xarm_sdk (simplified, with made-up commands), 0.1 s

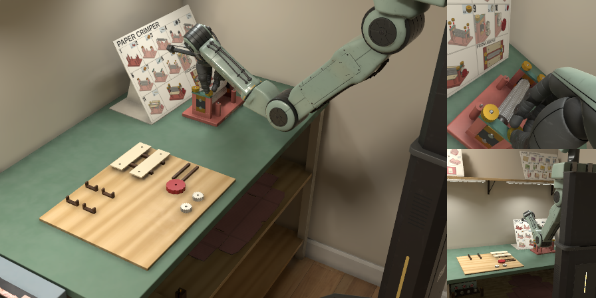R 702 -96 130, 1 -1 -100, 25 -97 1, 3, tips 21 49 145, 31 69 148, 5 73 149, -13 50 71. Base. Camera -439 1326 1099, 50 -67 -55, -79 -61 3
arm.set_servo_cartesian([702.3, -95.7, 130.2, 179.6, -0.5, 14.5])
arm.set_gripper_position(20)
arm.move_thumb(20.8, 48.9, 144.7)
arm.move_index(30.8, 68.8, 148.4)
arm.move_middle(5.3, 72.6, 149.0)
arm.move_ring(-13.4, 49.5, 71.3)
base.move(0.0, 0.0, 0.0)

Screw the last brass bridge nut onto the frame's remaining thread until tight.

arm.set_servo_cartesian([700.9, -97.3, 124.1, 179.8, -0.1, 22.0])
arm.set_gripper_position(226)
arm.move_thumb(19.8, 29.9, 148.8)
arm.move_index(31.8, 81.8, 150.4)
arm.move_middle(7.3, 81.6, 150.0)
arm.move_ring(-13.4, 48.5, 78.3)
